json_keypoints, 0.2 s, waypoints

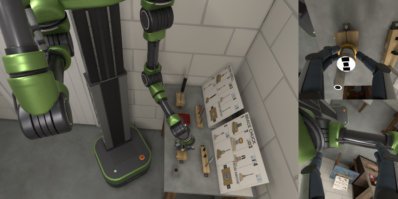R 213 -266 1704, 0 0 -100, 100 0 0, 126, tips 0 -75 146, 12 74 147, -12 74 147. L 445 265 871, -5 0 -100, 66 75 -3, 38, tips 0 27 144, 12 -28 146, -12 -29 146. Camera 796 -236 2034, -53 34 -78, 49 87 4
{"right": {"points": [212.8, -266.2, 1824.4, 139.6, -266.1, 1704.5, 285.7, -266.1, 1704.3], "thumb": [0.0, -74.8, 145.6], "index": [11.5, 73.6, 146.7], "middle": [-11.5, 73.6, 146.7]}, "left": {"points": [450.4, 264.5, 991.3, 463.9, 286.3, 870.5, 425.1, 242.7, 872.4], "thumb": [0.0, 27.3, 144.3], "index": [11.5, -27.8, 146.4], "middle": [-11.5, -28.7, 146.4]}}

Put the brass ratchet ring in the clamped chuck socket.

{"right": {"points": [212.1, -266.2, 1824.5, 138.9, -265.9, 1704.6, 285.0, -266.4, 1704.4]}, "left": {"points": [451.1, 263.6, 989.5, 466.6, 287.6, 868.6, 424.0, 239.8, 870.6], "thumb": [0.0, 31.0, 144.7], "index": [11.5, -30.9, 146.5], "middle": [-11.5, -31.7, 146.3]}}
